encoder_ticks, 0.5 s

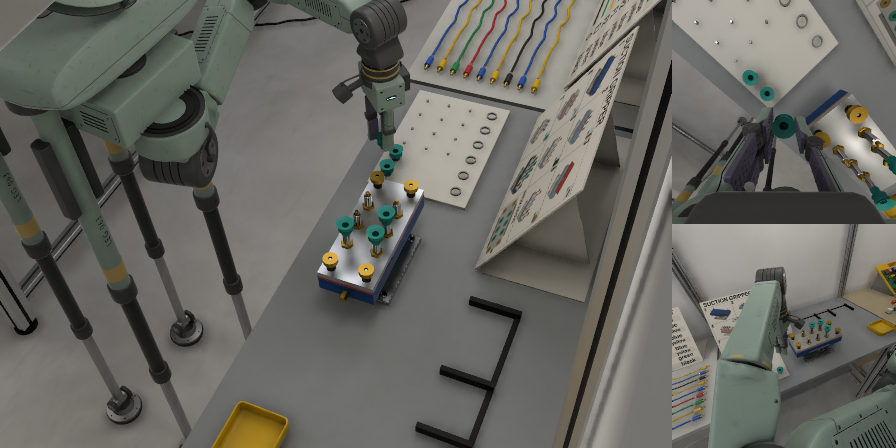R joints -107 111 66 120 60 98 108, 503 235 988, 0 0 -100, 79 -62 0, 27. Torso joints 606. Base. Camera 1073 -720 2029, -39 53 -75, 85 52 -8
832,3306,2803,3419,2734,3168,3275,27,606,0,0,2048

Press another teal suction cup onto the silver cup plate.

1015,3317,2718,3443,2666,3206,3030,19,605,0,0,2048
